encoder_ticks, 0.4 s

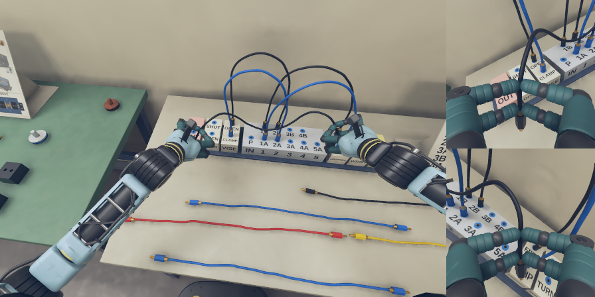R joints -7 69 -17 117 14 -27 117, 541 -321 158, 87 15 -48, 37 -84 40, 0, tips 19 -7 109, 19 8 109, -19 9 109, -19 -9 109. L joints 7 26 -35 117 2 -47 98, 532 66 148, 82 -36 -46, -51 -82 -27, 0, tips 19 7 109, 19 -8 109, -19 -9 109, -19 9 109. Torso joints 753. Base. Head 0 54. Camera 125 -1 643, 58 0 -81, 0 -100 0
1967,2836,1857,3384,2207,1735,3374,0,19,-7,109,19,8,109,-19,9,109,-19,-9,109,2124,2340,1652,3379,2071,1515,3163,0,19,7,109,19,-8,109,-19,-9,109,-19,9,109,753,0,0,2048,2048,2667

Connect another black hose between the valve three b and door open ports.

1994,2714,1830,3244,2188,2023,3393,0,19,-1,104,19,-3,100,-19,-1,102,-19,1,102,2072,2322,1702,3321,2071,1732,3215,0,19,3,106,19,-2,104,-19,-3,105,-19,3,105,753,0,0,2048,2048,2666
